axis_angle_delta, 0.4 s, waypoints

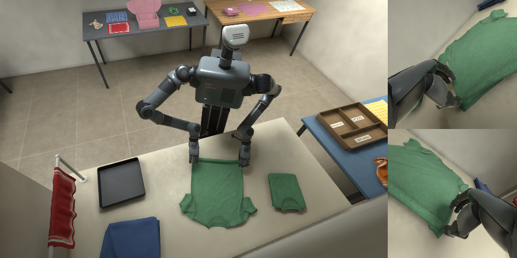R 332 -81 52, 12 2 -99, 98 17 12, 46, tips 17 16 123, 26 78 125, 6 78 125, -15 78 121. L 290 230 55, 13 2 -99, -98 -18 -13, 46, tips 17 -16 124, 26 -78 125, 6 -78 125, -15 -78 121. Base. Camera 951 -14 1252, -58 -8 -81, -20 98 4

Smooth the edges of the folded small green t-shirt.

right position: 0.0 0.1 -2.5; rotation: 0.46 -0.88 0.09 1.7; gripper: 4.6; thumb: 0.0 0.0 0.0; index: 0.0 0.0 0.0; ring: 0.0 0.0 0.0
left position: 0.0 0.0 -2.6; rotation: -0.09 -0.99 0.06 1.5; gripper: 4.6; thumb: 0.0 0.0 0.0; index: 0.0 0.0 0.0; ring: 0.0 0.0 0.0
base: 0.0 0.0 0.0
